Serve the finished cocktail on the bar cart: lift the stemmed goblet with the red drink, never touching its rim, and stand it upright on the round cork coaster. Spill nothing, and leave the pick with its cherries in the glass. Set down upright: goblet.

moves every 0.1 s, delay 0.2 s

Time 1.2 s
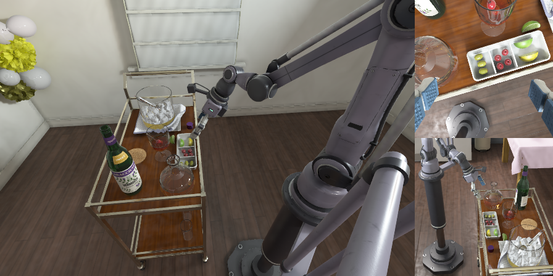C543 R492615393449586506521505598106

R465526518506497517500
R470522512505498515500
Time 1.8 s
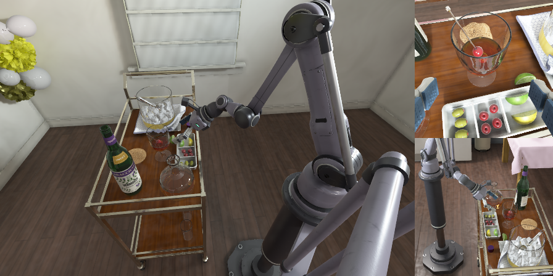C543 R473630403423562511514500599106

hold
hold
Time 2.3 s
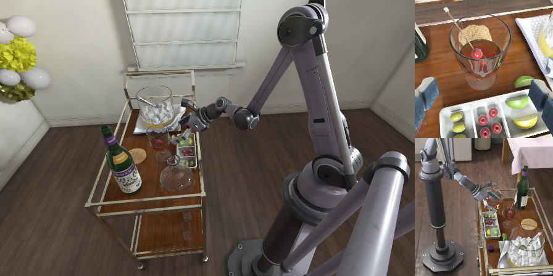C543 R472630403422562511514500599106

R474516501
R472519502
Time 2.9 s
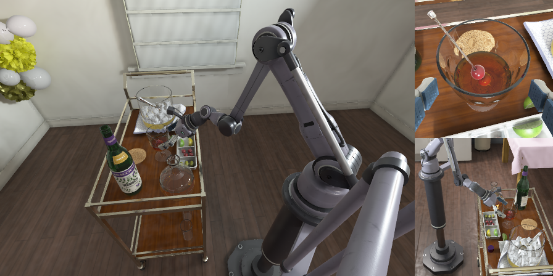C543 R457640404422562511513500599106

R490508501
R494504501
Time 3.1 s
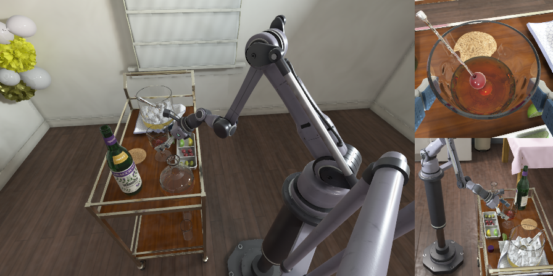C543 R453643405422562510513500599106

hold
R500500500
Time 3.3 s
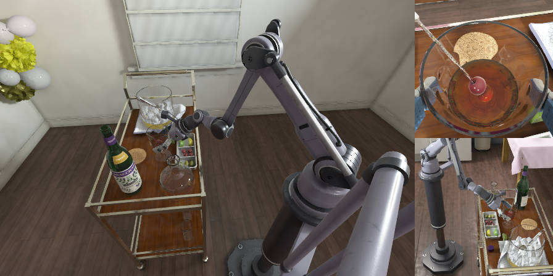C543 R451644405422562510512500599106

R501500500500500500466
R500500500
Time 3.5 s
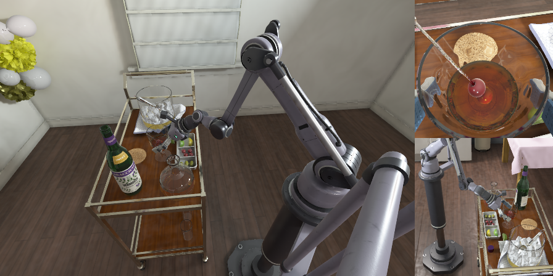C543 R451644405422562510512500599106

R500500500
hold
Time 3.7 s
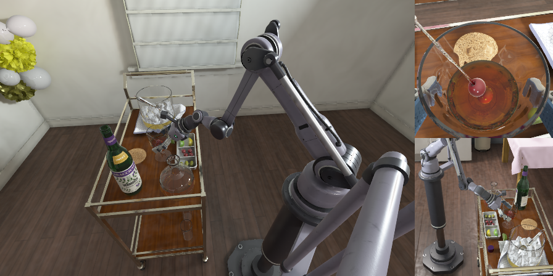C543 R451644405422562510512500599085

R500500500
R500496500
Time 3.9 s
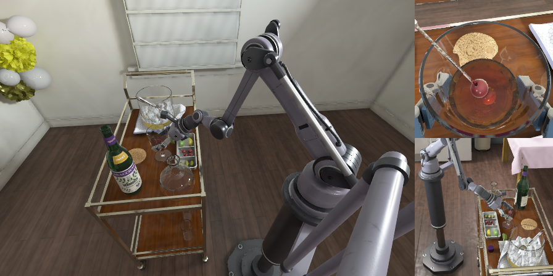C543 R451644405422562510512500599082

R499490500
R498484500
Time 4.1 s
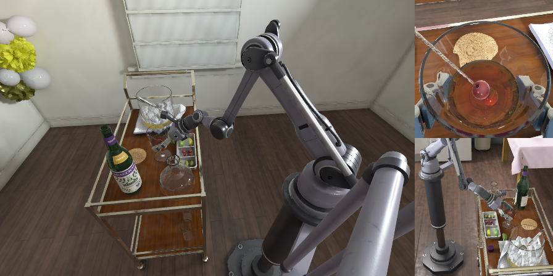C543 R451644405422562510512500599082

R497482500
R496484500
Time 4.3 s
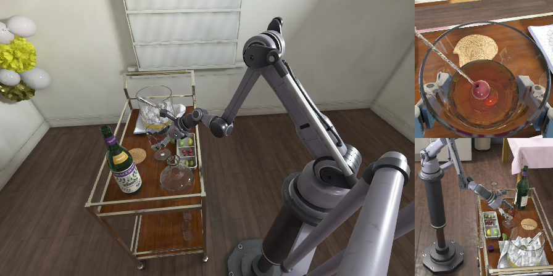C543 R451642405422562510512500599082

R496488500
R497493500
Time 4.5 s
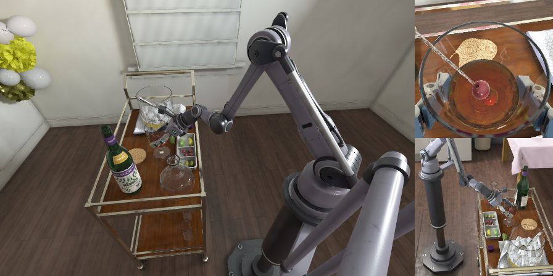C543 R450638405422562510512500599082

hold
hold
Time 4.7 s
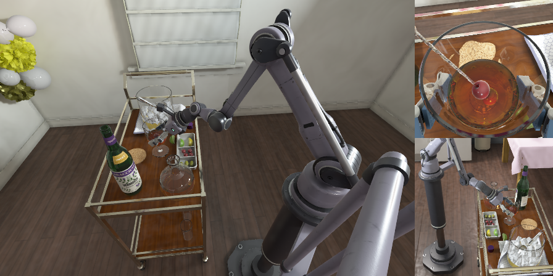C543 R449636405422562510512500599082

R499500500
R491499500
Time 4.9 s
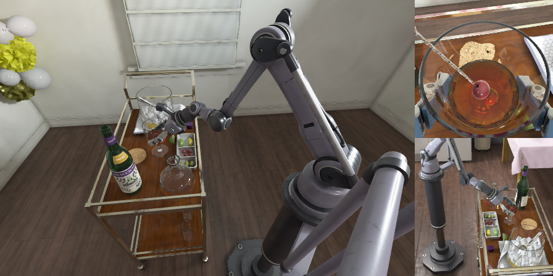C543 R449635405422562510512500599082

R481497499
R471497499
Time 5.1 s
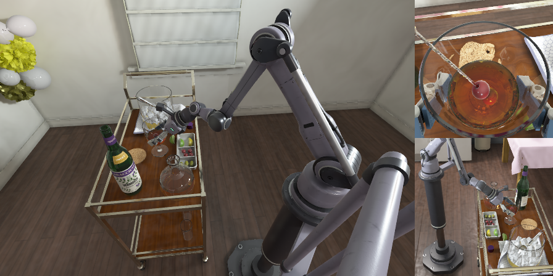C543 R448636405422562510513500599082

R465497499500501500500
R464498499
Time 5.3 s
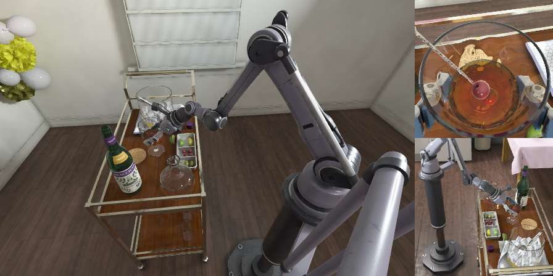C543 R443635404422562510512500599082

R467499499
R471502499500500501500
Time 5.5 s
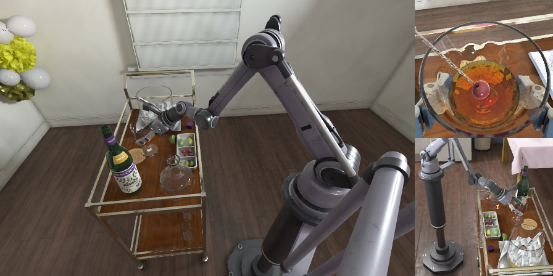C543 R435635404422562510513500599082

R475505499
R480508500
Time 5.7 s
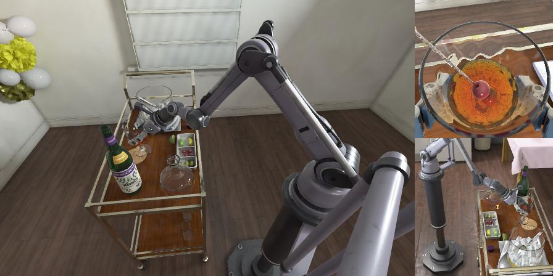C543 R428635404422562510513500599082

R485511500
R492512499
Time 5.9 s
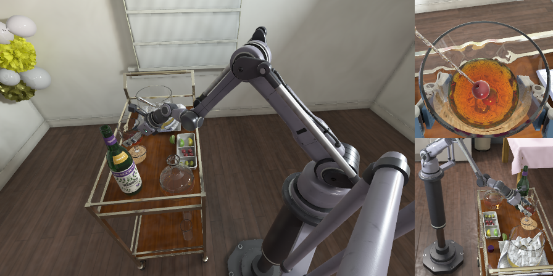C543 R423636404422562510513500599082

R497511500
R499508500
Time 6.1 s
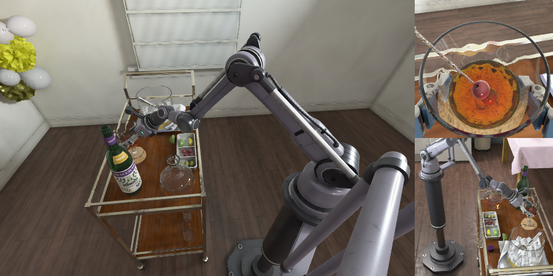C543 R420640404422562510513500599082

R499506500
R500504500
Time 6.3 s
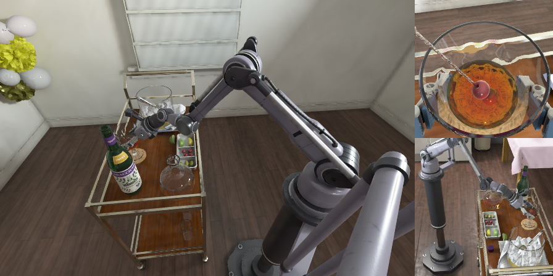C543 R419642404422561510513500599082

R500503500
hold
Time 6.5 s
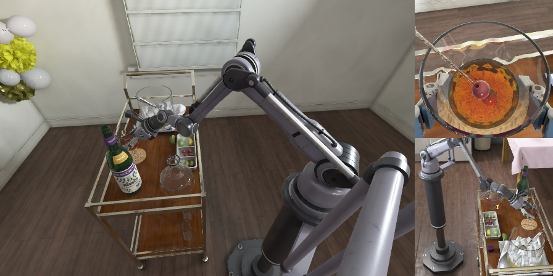C543 R419643404422561510513500599082

hold
R500499500500500500500
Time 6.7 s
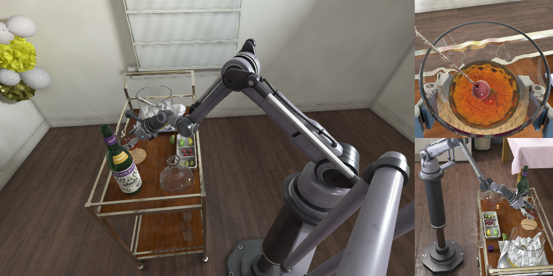C543 R419643404422561511513500599082

hold
hold
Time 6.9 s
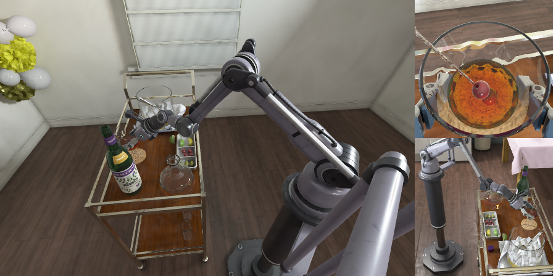C543 R419643404422561511513500599082

hold
hold
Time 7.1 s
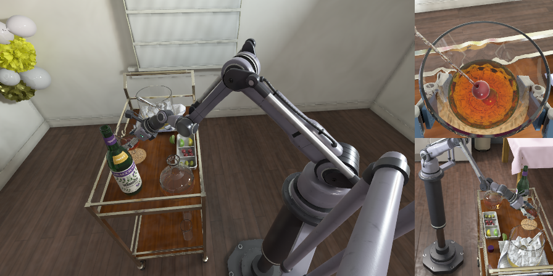C543 R419643404422561511513500599082

hold
hold
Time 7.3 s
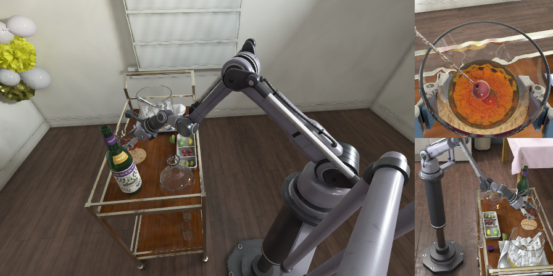C543 R419643404422561511513500599082

hold
R500500500500500500524
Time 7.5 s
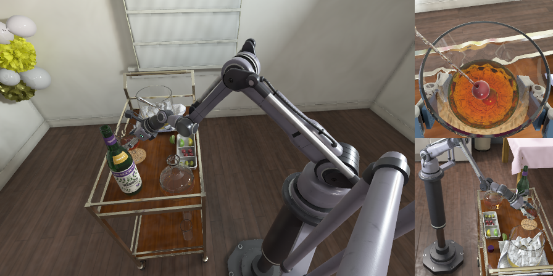C543 R419643404422561511513500599082

hold
hold
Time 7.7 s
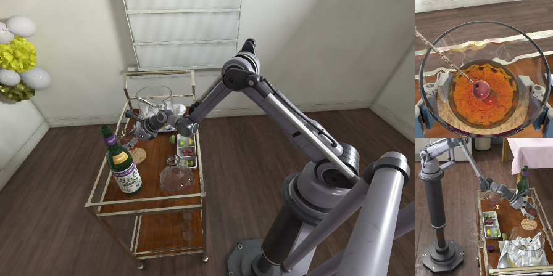C543 R419643404422561511513500599083

hold
R501500500
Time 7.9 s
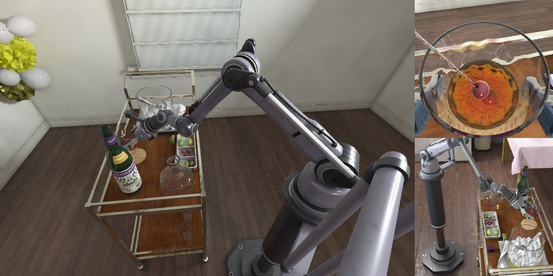C543 R419643404422561511513500599105

R507497499
R513493499
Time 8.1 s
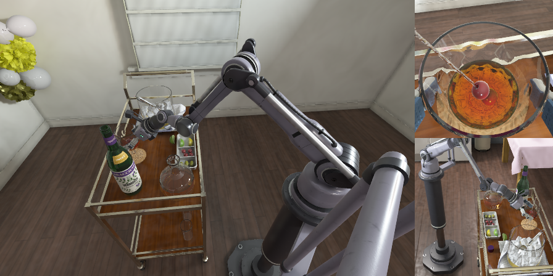C543 R419643404422561511513500599106

R520486498
R525480497
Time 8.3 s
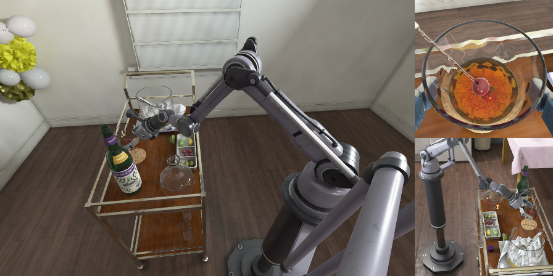C543 R421642404422561511513500599106

R529476495
R531474495
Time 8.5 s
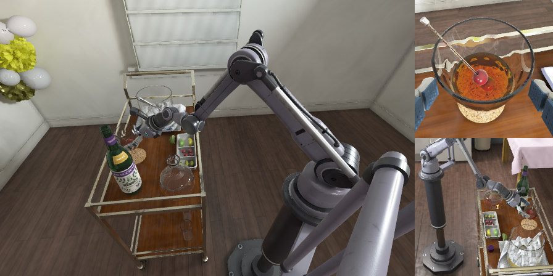C543 R426638403422561511514500599106

R528474496
R523477497
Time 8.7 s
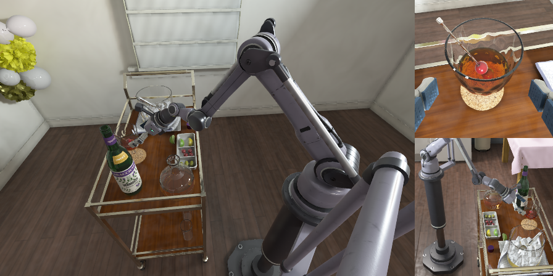C543 R434631402422561511514500599106

R517483498
R512489499
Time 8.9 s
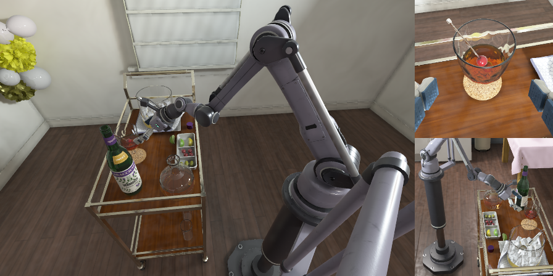C543 R438627401422561511513500599106

R506494499
hold
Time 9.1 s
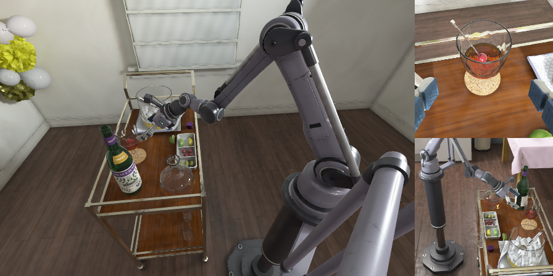C543 R442623401422561511513500599106

hold
hold
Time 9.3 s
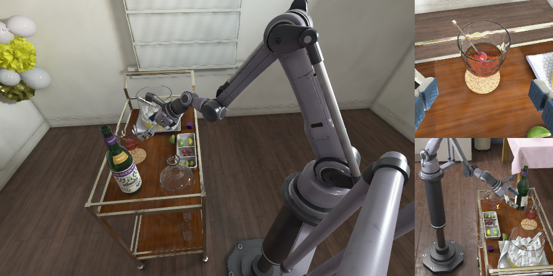C543 R443622401422561511513500599106

hold
hold
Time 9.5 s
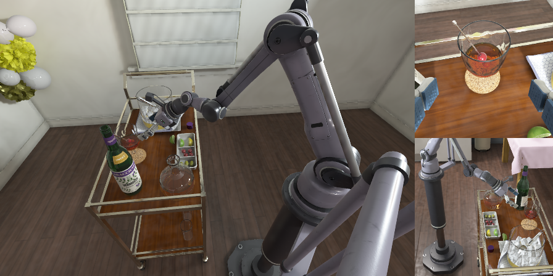C543 R443623401422561511513500599106

hold
hold
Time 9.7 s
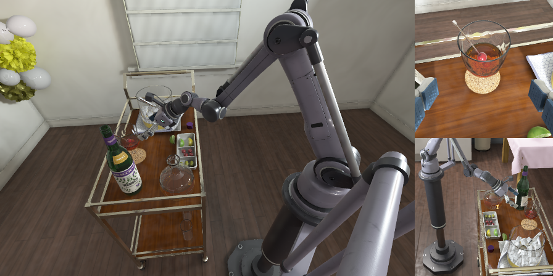C543 R443623401422561511513500599106

hold
hold
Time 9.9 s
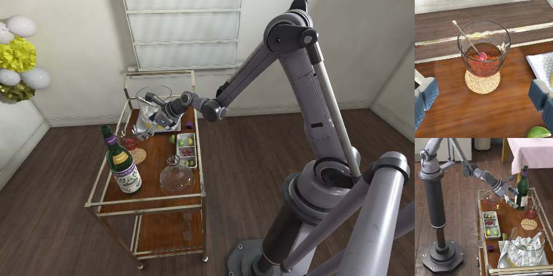C543 R443623401422561511513500599106

hold
hold
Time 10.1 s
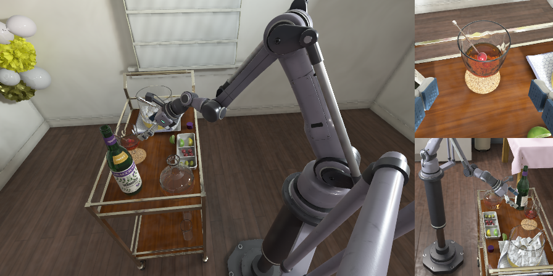C543 R443623401422561511513500599106

hold
hold
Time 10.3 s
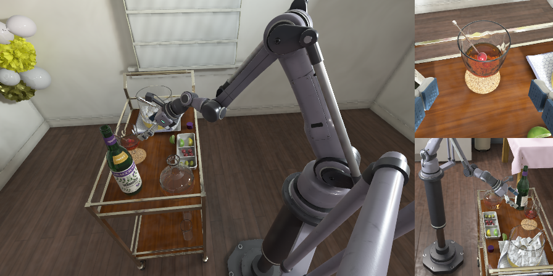C543 R443623401422561511513500599106

hold
hold
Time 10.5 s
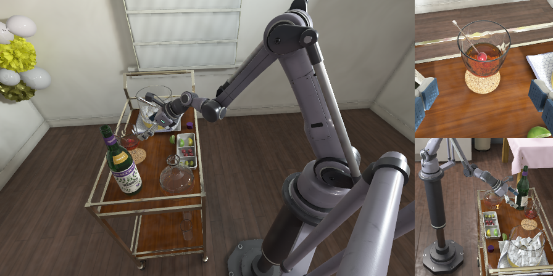C543 R443623401422561511513500599106

hold
hold
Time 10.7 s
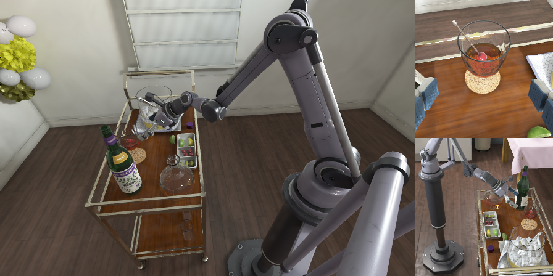C543 R443623401422561511513500599106

done
